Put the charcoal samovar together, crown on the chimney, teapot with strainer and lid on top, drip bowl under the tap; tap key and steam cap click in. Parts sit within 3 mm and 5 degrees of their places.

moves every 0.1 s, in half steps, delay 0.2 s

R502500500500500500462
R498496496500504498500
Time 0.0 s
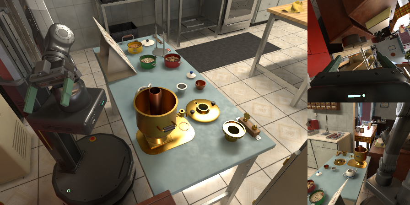C543 R427587340503538408596473492110e383509451

R494492488502508492500
R491486476505516484500
R485480465507526474500
R485486463513534468500
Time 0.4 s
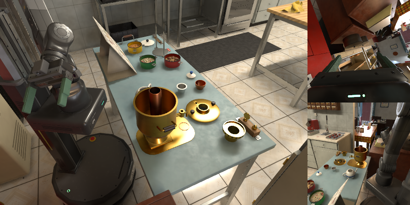C543 R426586339500539408594469487102e383509450

R489498470521540463500
R499514482529540461500
R512528496535538461500
R532538513539534461500
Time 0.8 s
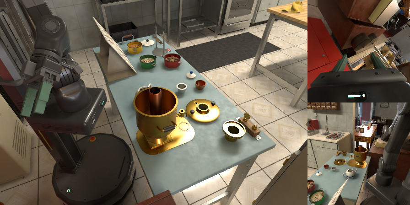C543 R423584331489552415577451459072e384507444

R549546530543528461500
R566550548547522464500
R582548563551518464500
R596542575553512466500
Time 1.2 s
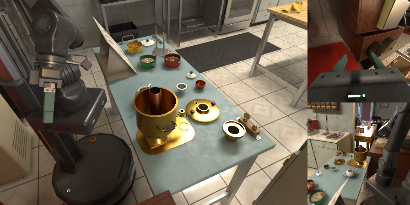C543 R431593335490578438548450429072e387505436

R607534586553506466500
R611522594553502466500
R611510596551498468500
R601498591547496472500
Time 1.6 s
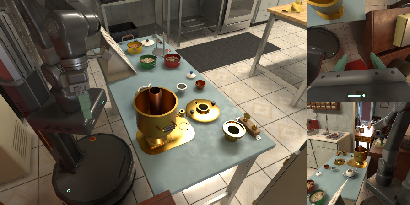C543 R452602352509596473532471410072e391505430

R587490583541494475500
R566488564531494481500
R543490541518496487500
R521494521510498492500
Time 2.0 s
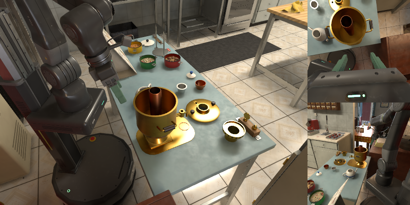C543 R473601371528596505531495405072e395504426

R506498508
hold
hold
hold
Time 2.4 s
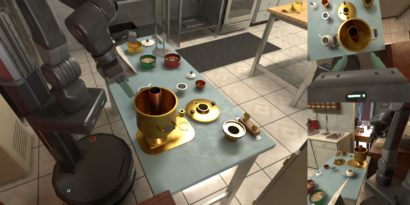C543 R477600375532594511533500405072e397504425

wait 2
R510506506
R526512513500498500500
R549520524500494500500
R569524534500492500500
R583524545500486498500
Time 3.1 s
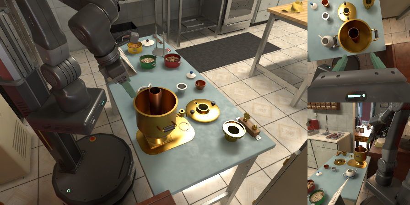C543 R480601377532594512533500406072e398504424

R590520551500480498500
R590518555500482498500
R588522561500486500500
R584530565
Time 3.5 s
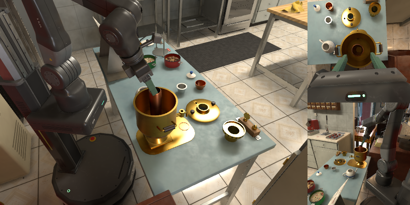C543 R497606385531594515543500410072e410505420

R582536567502500498500
R578538567502504498500
R576540567500506498500
R576542567500506498500
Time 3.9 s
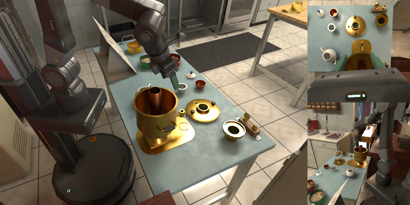C543 R518614401530594517547500412072e429508419

R574546566500508498500
R572552564500508498500
R570558560502508498500
R566568550502506498500
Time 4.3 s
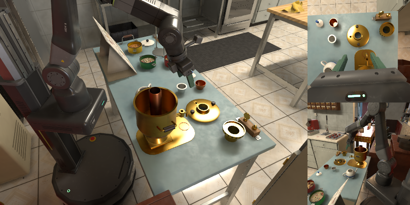C543 R532623414531594515544500410072e441512423

R561578540500504498500
R549590524500500498500
R536596509
R520592493500496498500
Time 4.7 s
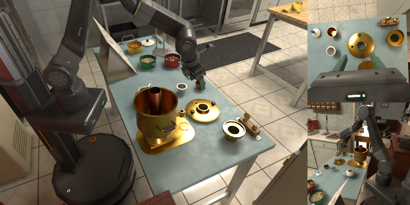C543 R547638425532594514540500408072e459522428

R509582482500494498500
R503558482502494498500
R500532490
R498512496
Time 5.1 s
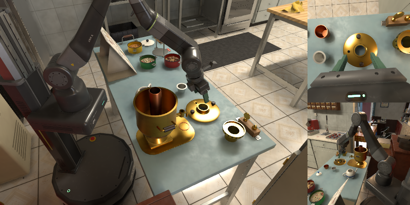C543 R553658425532594515543500409072e473533428

hold
hold
hold
hold
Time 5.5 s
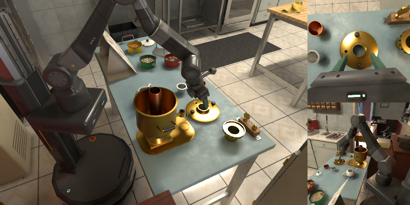C543 R553662424532593516544500410072e476536427

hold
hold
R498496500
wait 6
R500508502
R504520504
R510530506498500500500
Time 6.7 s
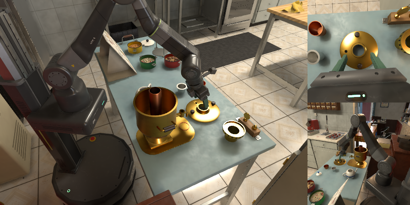C543 R553662424532593516544500410072e476536427

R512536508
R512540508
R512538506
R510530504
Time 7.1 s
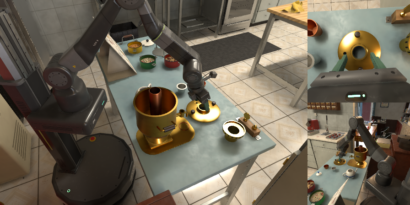C543 R556671425532594515544500410072e481542429

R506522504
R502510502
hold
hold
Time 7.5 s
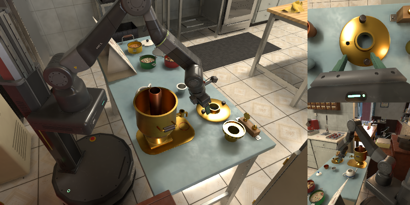C543 R558676426532593515544500410072e484545429

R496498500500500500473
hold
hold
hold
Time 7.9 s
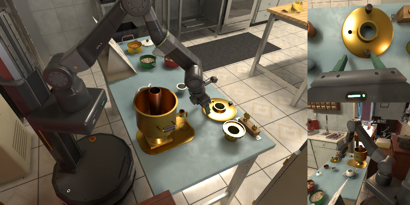C543 R558676426532593515544499410072e485546429

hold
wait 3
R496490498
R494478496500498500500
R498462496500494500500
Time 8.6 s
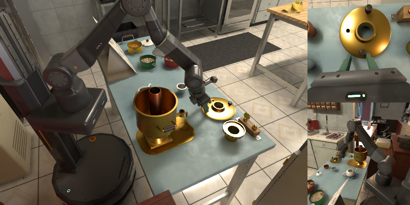C543 R557676426532593515544499410045e485546429

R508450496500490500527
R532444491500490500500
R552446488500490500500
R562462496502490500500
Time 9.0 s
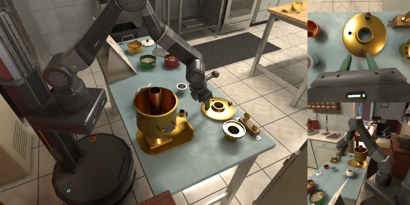C543 R559667426531593517549499413045e481542428

R558482506500492500500
R538500507500494500500
R518506507
R506504502
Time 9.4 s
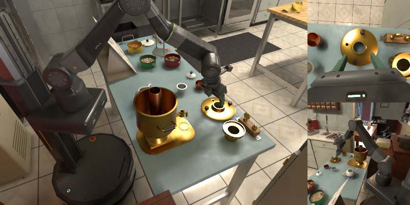C543 R571661425530594519554500416072e484544427

hold
hold
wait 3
R500508502
R504518504
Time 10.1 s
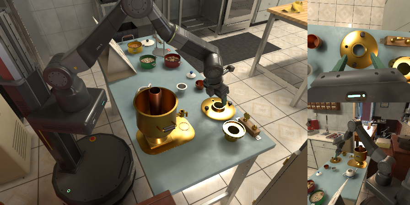C543 R573662426530593519555500416072e485547427

R510530508500498500500
R512538510
R512542510
R510538508
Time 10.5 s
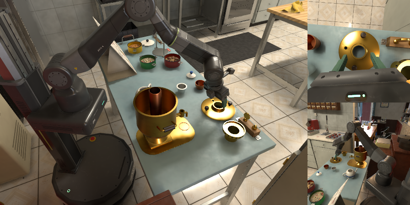C543 R575667427529594520555500417072e488550428

R508528506
R506520504
R502510502
hold
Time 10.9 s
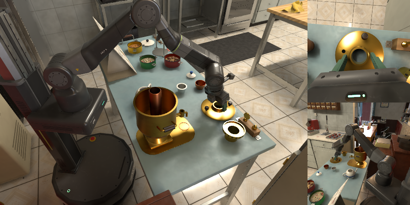C543 R577675429529594520556500417072e492556429

hold
R500498500500500498473
hold
hold
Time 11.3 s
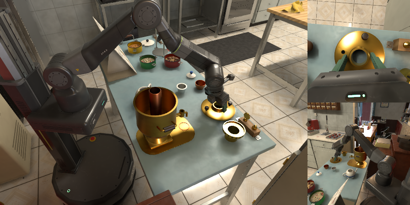C543 R577676429530593520555500417072e492557429

hold
hold
hold
hold
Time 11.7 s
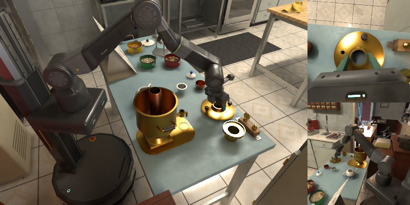C543 R577676429530593520555500417057e492557429

hold
R498486498
R496472498500502500500
R488452490500506500500
R477436481500512500500
R465414469500520500500
R455398461500524500500
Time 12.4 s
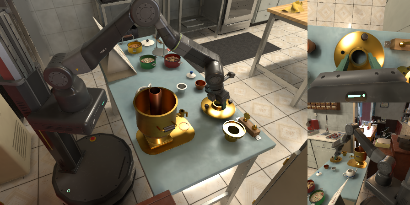C543 R576671428530593519554500416057e490553429

R448390452500526500500
R444390448500528500500
R442394444500530500500
R438396442500530500500
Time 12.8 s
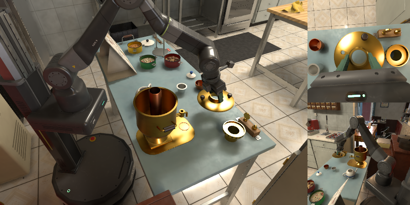C543 R566648419534593513536500407057e473532425

R434398440500528500500
R432402438500528500500
R428406436500530500500
R422408437500534500500
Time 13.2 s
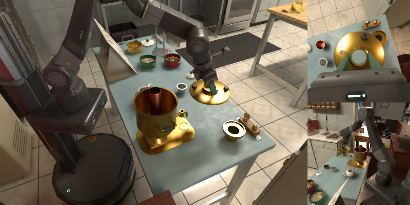C543 R554629408536593506517500402057e458522422

R414412443500540500500
R406420449500544502500
R395432461500550502500
R387444472500558500500
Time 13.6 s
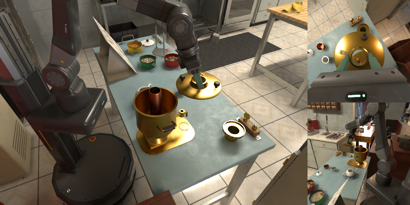C543 R538609394536593497492500400057e438511420

R383464482498562500500
R388486488498560500500
R408510493500550500500
R432526496500538502500
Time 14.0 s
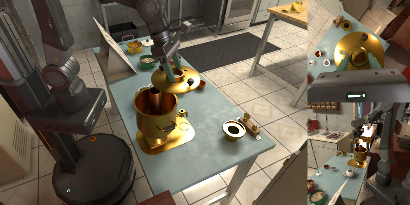C543 R514598388532593483452500412057e415505422

R462532497500522502500
R484526499500510500500
R494514500
hold
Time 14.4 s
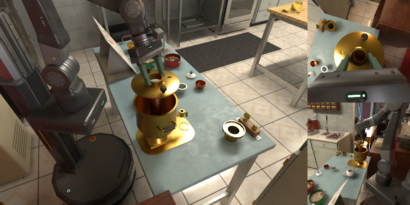C543 R499602386525593474429500430057e406504423

hold
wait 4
R500502500
R502510500
R502524500
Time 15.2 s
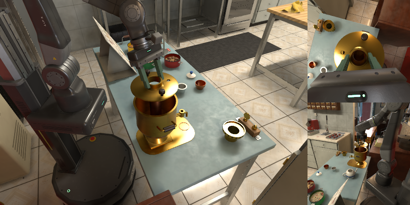C543 R498604386525593474428500431057e407504423

R500534500
R498540500
R498540500
R500540500
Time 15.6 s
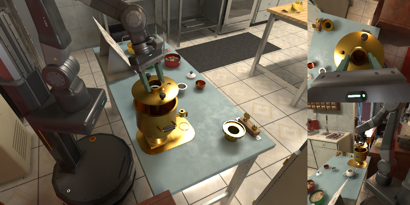C543 R499609386525593474428500431057e410505423

R498536500
R498526502
R498518502
R498512500
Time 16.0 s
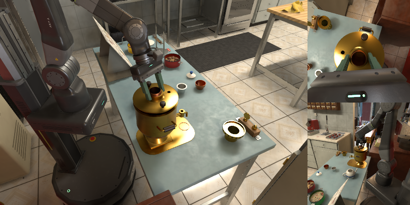C543 R499618386525593474428500431057e417505422

R498508500
hold
hold
hold
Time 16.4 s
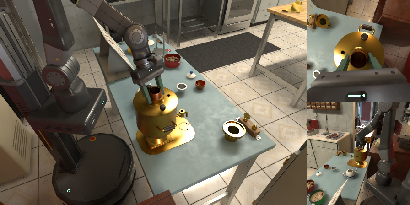C543 R499622386525593474428500431057e419506422

R500502500500500500515
hold
hold
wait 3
R496494502
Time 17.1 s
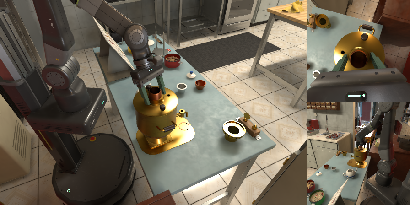C543 R499622386525593474428500431072e419506422

R494482506
R490468510
R488454514
R492450512
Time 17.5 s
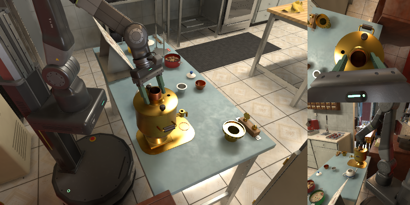C543 R498621387525593474428500431072e418506422

R500456506500498500500
R520464497500494500500
R544464489500490500500
R568476486498486500500
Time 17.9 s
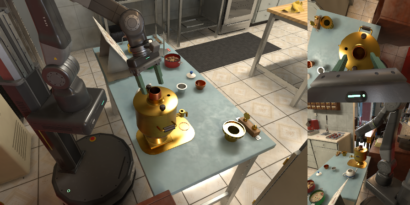C543 R497611389525593474428500430072e409504423

R586494487498482498500
R594516491498480498500
R596532493498482498500
R592546497498482498538
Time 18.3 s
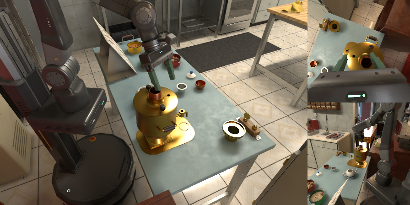C543 R513607386529593476437500422072e423507422

R590552499500482496500
R586556501500484496500
R584558501498484498500
R582560501498484498500
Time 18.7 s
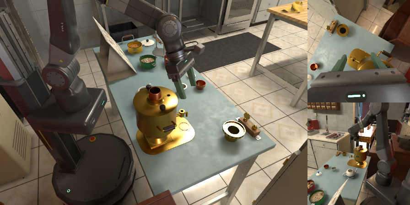C543 R531615385532592479447500415086e438511420

R582562501500484496500
R578564501500486496500
R576568502500486496500
R574570504500484498500
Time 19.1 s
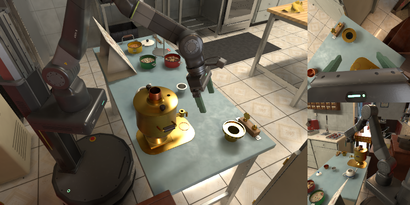C543 R550629385535592483458500409110e458521418

R572572502498484498500
R564570502498486496500
R556564502500484496500
R540550499500486498500
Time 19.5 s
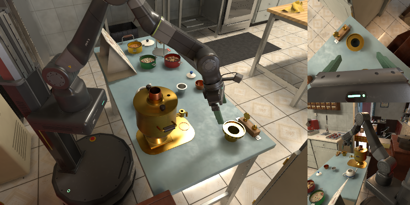C543 R567644386538591487468499405110e474535416

R522536497500490498500
R508518498500494498500
hold
R498500500
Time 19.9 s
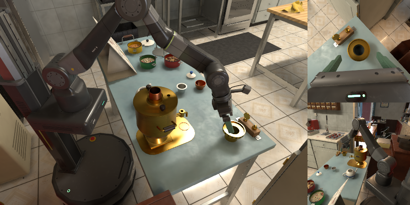C543 R576656386540591490477500403110e484545415

hold
hold
R502506500
R508516498
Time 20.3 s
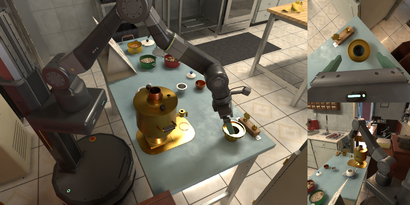C543 R577657386541591491478500402110e484546415

R512530496
R516538497
R516540497
R516536497
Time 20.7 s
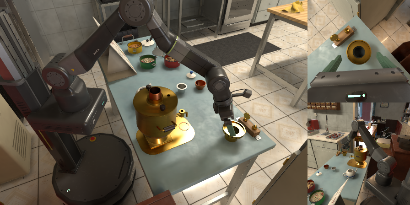C543 R578661385541591491478500402110e487549414

R512528496
R508522498
hold
R500502500
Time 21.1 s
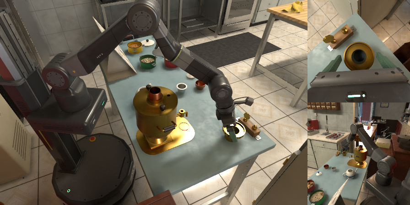C543 R582669384541591491478500402110e491556413

hold
R498498500500498500470
hold
hold
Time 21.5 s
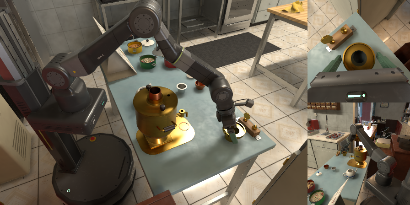C543 R583671384541591491479500402110e492557413

hold
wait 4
R498488500
R498474502
R490452504
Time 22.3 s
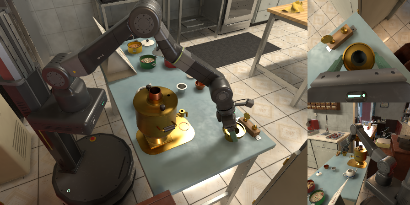C543 R583671384541591491479500402091e492557413

R480436507
R466420507
R454412506
R442410500500502500500
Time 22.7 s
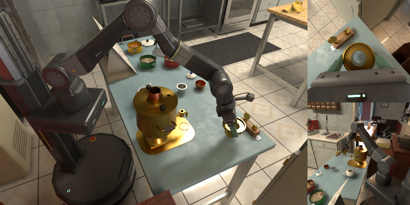C543 R581662385541591491479500402091e488551414

R436414496
R432418494500502500500
R428422492500504500500
R424426490
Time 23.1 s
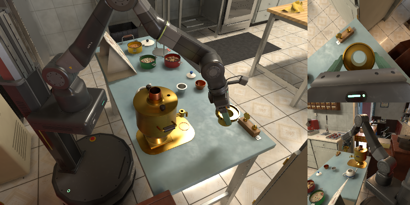C543 R569643385541591491478500402091e474535415

R422428489500504500500
R420428489
R418428489500504502500
R418430491500504502500
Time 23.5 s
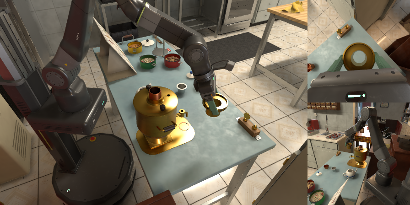C543 R553627383542590490476500403091e457521416

R418432495500504500500
R418434497500506500500
R416436501500506500500
R414438507500506502500
